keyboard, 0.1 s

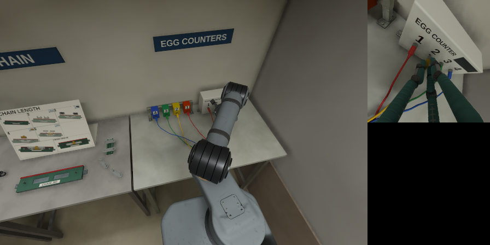R 234 840 803, -1 65 76, -1 -76 65, 16. Base. Camera 919, 0 78 63, 100 0 0

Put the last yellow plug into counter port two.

> a1 r1 w5 x16
